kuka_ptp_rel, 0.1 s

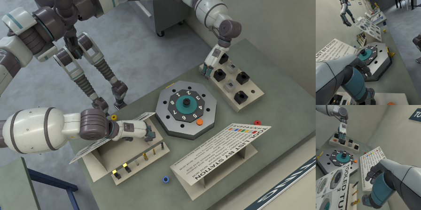R joints 135 55 -108 109 98 -47 3, 716 -157 291, 1 0 -100, 64 77 1, 46, tips 21 25 153, 34 91 155, 9 91 155. L joints 65 65 -36 95 104 -77 -61, 662 409 123, 1 -1 -100, -21 98 -1, 39, tips 22 -28 153, 34 -88 154, 9 -88 155. Torso joints 453. Base. Camera 1031 -276 1164, -37 28 -89, 71 70 -7

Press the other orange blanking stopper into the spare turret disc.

R: PTP_REL {A1 -0.07, A2 -0.04, A3 -0.03, A4 -0.06, A5 0.00, A6 0.04, A7 -0.03}
L: PTP_REL {A1 -1.90, A2 2.28, A3 0.62, A4 -0.15, A5 2.07, A6 0.87, A7 -1.44}
L: GRIP(39.4)
